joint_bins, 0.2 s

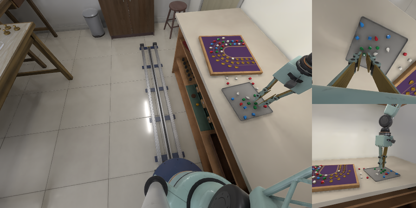R joints 9 28 127 0 24 21, 608 -88 47, 0 0 -100, 49 87 0, 20. Torso joints 34. Base. Camera 36 242 625, 41 23 -88, 50 -87 0

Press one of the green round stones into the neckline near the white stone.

128 131 129 128 124 128 29 128 128 128 128
